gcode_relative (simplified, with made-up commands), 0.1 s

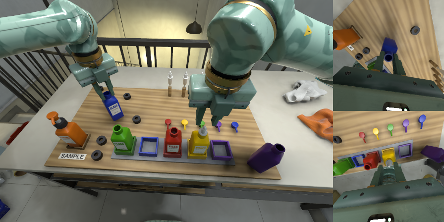R 389 -90 194, 3 0 -100, -1 -100 0, 29. L 520 220 151, 0 0 -100, 70 -72 0, 24. Base. Head 2 50. Camera 188 3 465, 64 2 -77, 4 -100 0

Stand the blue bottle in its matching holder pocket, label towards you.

T1 G91 G1 X22.0 Y2.5 Z4.8 A0.0 B-0.4 C0.0 S32.8
T2 G91 G1 X-6.9 Y-8.0 Z18.3 A0.0 B-0.1 C-2.7 S20.2
